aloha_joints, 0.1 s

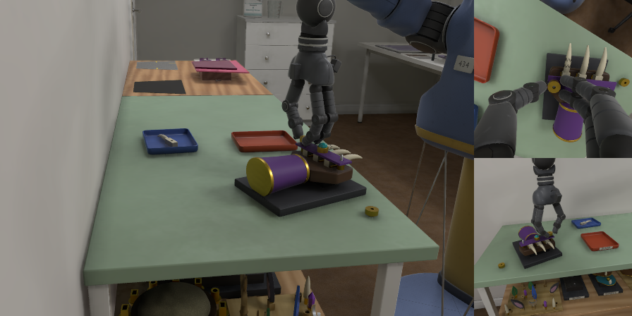R joints 118 22 -108 106 -77 23 80, 718 -25 923, 0 0 -100, -4 100 0, 24, tips 0 -24 176, 15 22 178, -15 23 178. Torso joints 512. Camera 1366 749 1225, -49 -80 -34, -86 51 3
[2.056, 0.391, -1.887, 1.844, -1.336, 0.394, 1.390, 0.16, 0.000, -0.024, 0.176, 0.015, 0.022, 0.178, -0.015, 0.023, 0.178, 0.512]

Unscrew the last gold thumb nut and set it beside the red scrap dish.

[2.039, 0.394, -1.861, 1.843, -1.365, 0.381, 1.796, 0.16, 0.000, -0.023, 0.176, 0.015, 0.022, 0.178, -0.015, 0.023, 0.178, 0.511]
